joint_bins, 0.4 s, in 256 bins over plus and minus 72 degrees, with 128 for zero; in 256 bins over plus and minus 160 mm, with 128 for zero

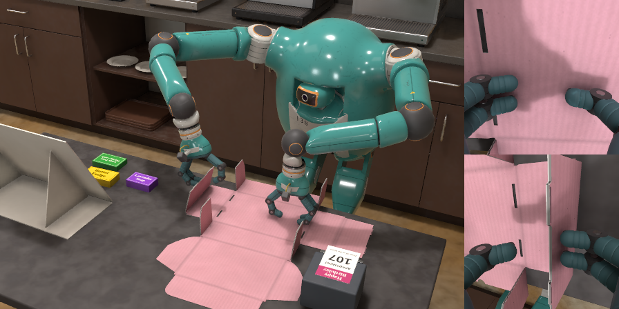R joints 104 69 -85 94 -72 62 -51, 550 -173 58, 2 32 -95, 8 -94 -32, 41, tips 0 -33 129, 12 25 129, -12 26 129. L joints 103 44 -82 90 -94 78 -18, 524 72 2, 1 1 -100, 7 -100 0, 45, tips 0 31 130, 12 -30 130, -12 -31 130. Torso joints 401. Base. Camera 1757 503 910, -79 -39 -48, -45 89 1

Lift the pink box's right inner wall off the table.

122 130 126 134 117 115 133 99 128 128 128 128 133 129 128 131 128 128 128 128 128 128 128 128 98 128 128 128 128 128 128 128 129 128 128 128 128 128
